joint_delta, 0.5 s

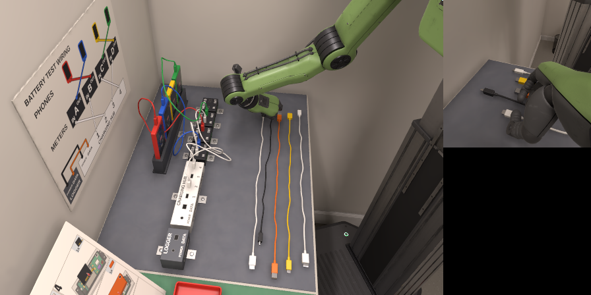R joints 9 17 60 -111 -158, 275 -393 30, -14 -49 -86, -94 35 -5, 8, tips 18 30 106, 18 64 108, 6 43 74, -10 40 66. Torso joints 909. Base. Camera 644 462 824, -17 -66 -73, -97 25 0

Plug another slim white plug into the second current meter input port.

R523496447504488501t500500501i499499500m500500500r500500500 B500500500
